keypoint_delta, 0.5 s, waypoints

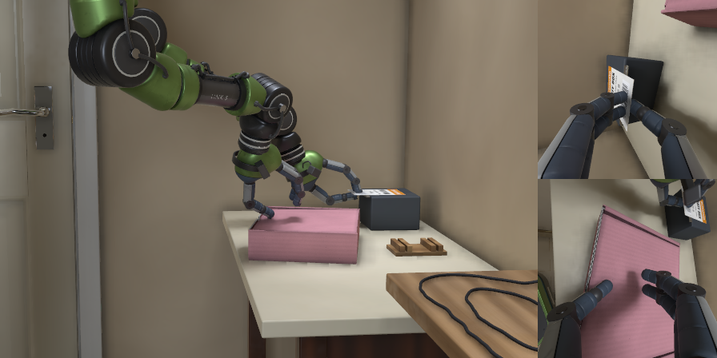R 27 282 1604, 41 79 46, 86 -50 9, 39, tips 0 -29 145, 12 27 147, -12 27 146. L 187 288 1810, 90 43 11, -42 90 -6, 0, tips 0 8 146, 12 -8 147, -12 -9 147. Base. Camera 366, 0 14 99, 100 -1 0

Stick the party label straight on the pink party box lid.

R499503500495503499507496500t500493500i500500500m500499500 L494493499499500500499500501t500487493i500512495m500508496 B500500500
